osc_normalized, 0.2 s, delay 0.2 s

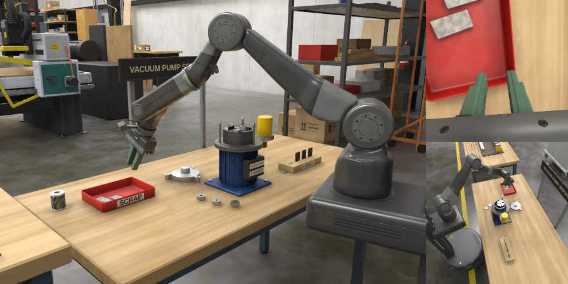R 800 77 104, 39 8 -92, 89 -27 36, 24. Base. Camera -97 1036 514, 50 -83 -25, -86 -51 0

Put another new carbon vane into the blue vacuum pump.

[-0.044, -0.288, 0.067, -0.003, 0.037, 0.000, 0.57, 0.000, 0.000, 0.000]
